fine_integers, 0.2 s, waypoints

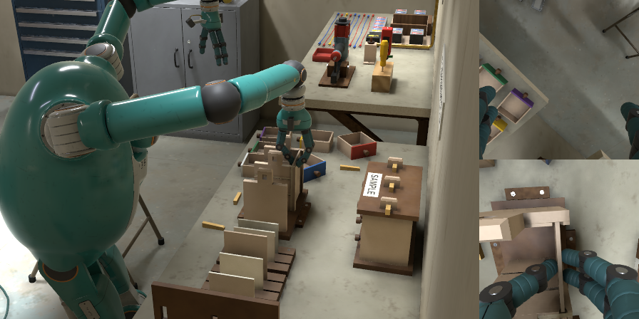R 552 -38 140, 5 -4 -100, 93 -35 7, 2, tips 0 -9 145, 12 10 146, -12 10 146. L 352 465 284, 1 0 -100, -41 91 0, 126, tips 0 75 145, 12 -74 147, -12 -74 147. Base. Camera 312 -1540 885, 5 90 -44, 100 -7 -2
55218,-3764,13961,25281,17494,303,183,0,-931,14532,1151,954,14621,-1152,970,14640,35174,46516,28435,-6562,30677,-53,12610,0,7513,14545,1151,-7403,14656,-1152,-7403,14656,0,0,0

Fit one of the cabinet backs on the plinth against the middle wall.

55228,-3755,13941,25280,17493,300,883,0,-1332,14481,1151,1458,14571,-1151,1472,14589,35189,46531,28452,-6562,30678,-52,12610,0,7514,14544,1152,-7403,14656,-1151,-7404,14655,3,6,0
